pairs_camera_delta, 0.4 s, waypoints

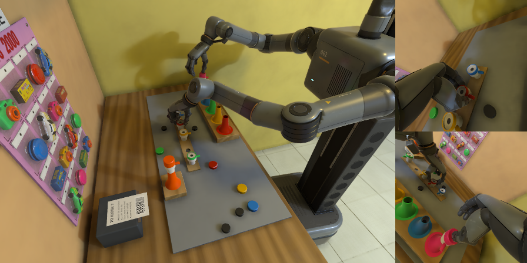R 2 -300 1039, 1 76 65, -87 33 -37, 41, tips 17 18 124, 26 75 124, 6 75 125, -13 40 67. L -75 -45 923, 2 76 65, 93 23 -30, 25, tips 17 -27 123, 25 -68 125, 6 -68 125, -14 -43 57. Base. Camera 626, -3 -76 -65

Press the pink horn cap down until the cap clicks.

R: position x=+0 y=-3 z=-1 rotation rx=-0.5 ry=-0.4 rz=+0.3 grip=-1 thumb thumb_x=-1 thumb_y=+2 thumb_z=+0 index index_x=+0 index_y=+0 index_z=+0 middle middle_x=+0 middle_y=+0 middle_z=+0 ring ring_x=+0 ring_y=+0 ring_z=+0 | L: position x=-2 y=-8 z=-6 rotation rx=-0.2 ry=+0.2 rz=-0.3 grip=-15 thumb thumb_x=+5 thumb_y=-38 thumb_z=-17 index index_x=-2 index_y=+22 index_z=-8 middle middle_x=+0 middle_y=+21 middle_z=-9 ring ring_x=+0 ring_y=+0 ring_z=+0
